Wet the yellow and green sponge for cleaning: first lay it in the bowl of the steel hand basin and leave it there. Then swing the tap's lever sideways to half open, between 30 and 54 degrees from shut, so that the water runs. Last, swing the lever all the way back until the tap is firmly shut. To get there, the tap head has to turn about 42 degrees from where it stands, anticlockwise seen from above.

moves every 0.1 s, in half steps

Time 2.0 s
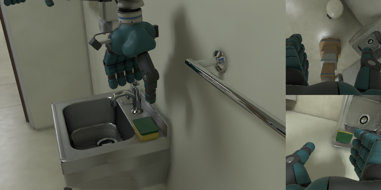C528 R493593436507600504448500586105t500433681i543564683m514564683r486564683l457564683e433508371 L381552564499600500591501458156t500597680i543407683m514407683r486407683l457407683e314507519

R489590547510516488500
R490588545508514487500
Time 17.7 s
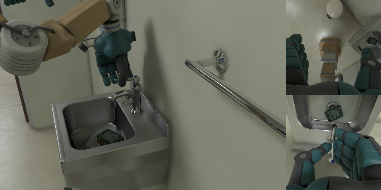C528 R476607486509599510459495591008t500480680i543513684m514513684r486513684l457513684e427554408 L381553564499600500591501458156t500597680i543407683m514407683r486407683l457407683e314506518

R497496508498524498500
R497496506498522500500
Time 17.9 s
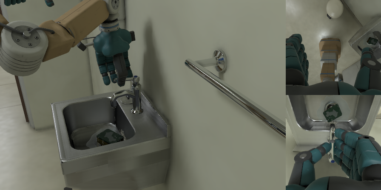C528 R476607488510599509466495594007t500480680i543513684m514513684r486513684l457513684e426555409 L381553564499600500591501458156t500597680i543407683m514407683r486407683l457407683e314506518

R497496504498518500500
R498496500500512500500
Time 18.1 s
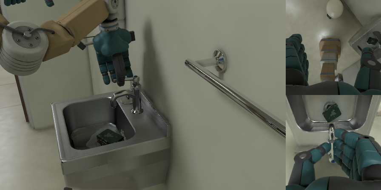C528 R475607488511599508470496595008t500479680i543513684m514513684r486513684l457513684e426555411 L381553564499600500591501458156t500597680i543407683m514407683r486407683l457407683e314506518

hold
hold
